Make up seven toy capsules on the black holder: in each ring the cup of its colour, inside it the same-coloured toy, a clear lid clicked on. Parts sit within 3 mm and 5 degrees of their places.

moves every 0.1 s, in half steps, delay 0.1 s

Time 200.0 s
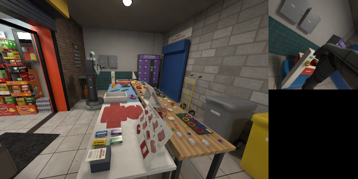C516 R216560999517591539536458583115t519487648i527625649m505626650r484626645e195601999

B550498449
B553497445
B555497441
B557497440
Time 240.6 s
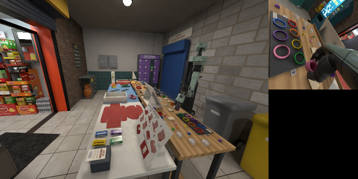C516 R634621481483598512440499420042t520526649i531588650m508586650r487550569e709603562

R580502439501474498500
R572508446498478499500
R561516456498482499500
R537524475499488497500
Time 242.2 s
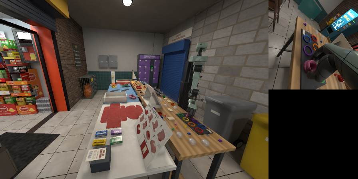C516 R654630466481598509459500409042t520526649i531588650m508586650r487550569e716605561

Rt500505500i500498500m500497500r500501500
Rt500502500i500499500m500499500r500501500
R499500502500502500500t500499500i500501500m500501500r500499500
Rr500499500
Rt500499500i500501500m500501500
Ri500501500m500501500
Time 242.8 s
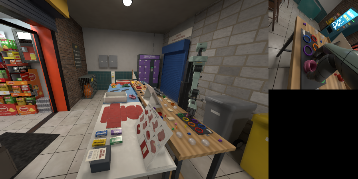C516 R654630466481598509458500409045t520524649i531589650m508588650r487550569e716605560

Rt500497500i500503500m500503500
Rt500496500i500504500m500504500
Ri500502500r500500502
Rr500499506
Rr500499507
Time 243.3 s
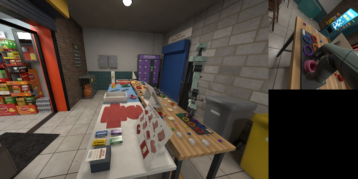C516 R654630466481598509458500409052t519521649i531592650m508592650r487549572e716605560

Rr500499507
hold
Rr500500503
hold
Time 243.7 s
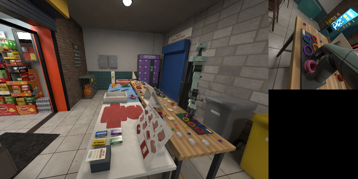C516 R654630466481598509458500409052t519520649i531592650m508592650r487549579e716605560

R501498503t500499500i500501500m500501500
R501484503t500498500i500502500m500502500
R501466507
R497456526498502499500
R495458550498506499500
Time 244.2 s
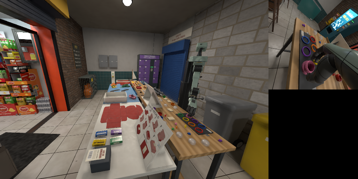C516 R654624468481598508457499410056t519519649i531594650m508594650r487549579e715604560

R490476579499508497500
R487492601497512496500
R487502612497514496500
R487502612498512495500
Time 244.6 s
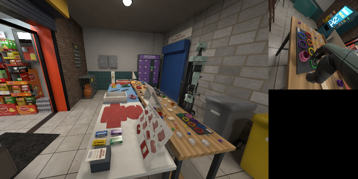C516 R651620487484598507450498413056t519519649i531594650m508594650r487549579e718609571

R486502611500512496500
R486504611499514497500
R487504612497514496500
R487502612498512495500
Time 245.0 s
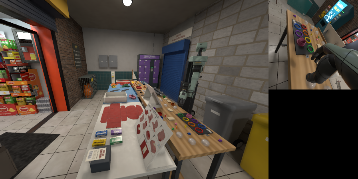C516 R648620511487599506442497418056t519519649i531594650m508594650r487549579e722613584

R487502612500512496500
R486504611499514497500
R486504611497514496500
R487504612498514495500
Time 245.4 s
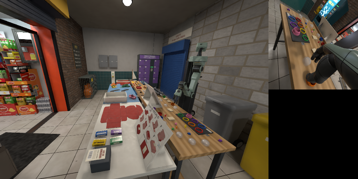C516 R645620535490599505435497424056t519519649i531594650m508594650r487549579e728615593

R487504612500514496500
R486504611499512497500
R486504614500512496500
R486502614500514496500
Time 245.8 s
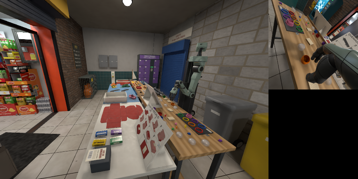C516 R642620559493600504428498431056t519519649i531594650m508594650r487549579e731616599

R486504611497514496500
R486504611497514496500
R486504614500514496500
R486504614500512496500
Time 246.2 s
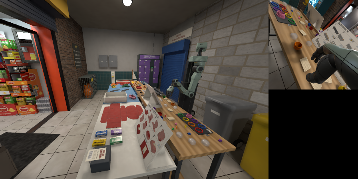C516 R639620582496600502421498438056t519519649i531594650m508594650r487549579e731616601

R487504612498512495500
R486502611498514495500
R487502605499512497500
R489502593499510497500
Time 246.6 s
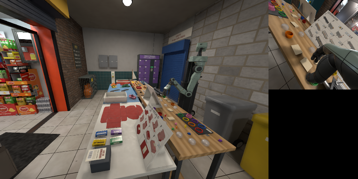C516 R636620606498600500416499446056t519519649i531594650m508594650r487549579e725615606

R493504570500508496500
R494504547501506498500
R496504523
R498502508
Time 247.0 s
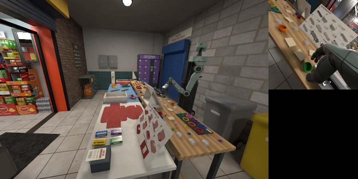C516 R635621616500600499414499449056t519519649i531594650m508594650r487549579e722614610

hold
hold
hold
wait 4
R495516497
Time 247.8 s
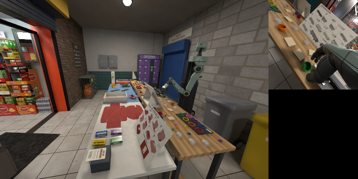C516 R635620616500600500414500449056t519519649i531594650m508594650r487549579e722614610

R491530491
R492540489
R493544492
R497540496
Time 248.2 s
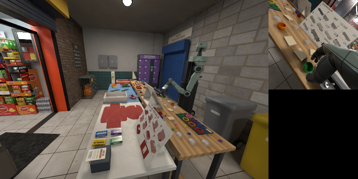C516 R633627614500600500414500449056t519519649i531594650m508594650r487549579e725615607

R500532500
R501518503
R501508503
hold
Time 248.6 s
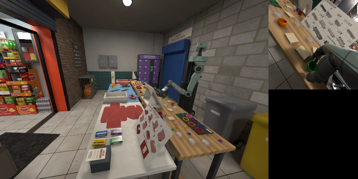C516 R633632613500600500414500449056t519519649i531594650m508594650r487549579e727615606

Rt500503500i500498500m500498500
Rt500506500i500495500m500495500
Rm500495500
Rt500505500i500495500m500495500
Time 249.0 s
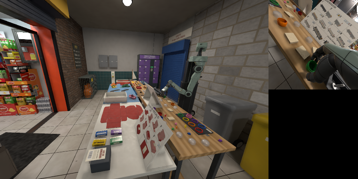C516 R633632613500600500414500449047t519523649i531590650m508590650r487549579e727615606

Rt500505500i500495500m500495500
Ri500495500m500495500
Rt500501500i500499500m500499500
Rt500505499i500499500m500498499r500500499
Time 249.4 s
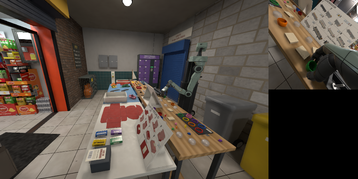C516 R633632613500600500414500449044t519524649i531586650m508587650r487549579e727615606

Rt501508498i499498499m500497498r500500496
hold
Rt500508499i499496499m500495499r500500496
Rr500500497
Ri500496500r500500497
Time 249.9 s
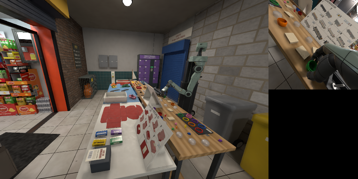C516 R633632613500600500414500449042t520525649i530587650m508587650r487549575e727615606

R499498502m500496499r500501497
R502484501
R503466499r500501497
R504454497
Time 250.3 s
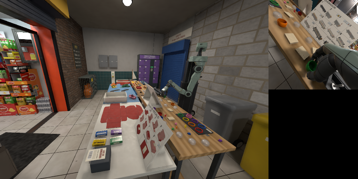C516 R633630613500600500414500449042t519525649i531586650m508587650r487550571e726615607

R505450491
R502468469500496500500
R499490444501490498500
R498500418499486497500
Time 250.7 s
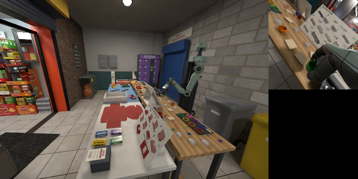C516 R634621608499600500415500448042t519525649i531586650m508587650r487550570e723615607

R499502401498484499500
R498502393499482502500
R498502393499482502500
R498502393497482501500
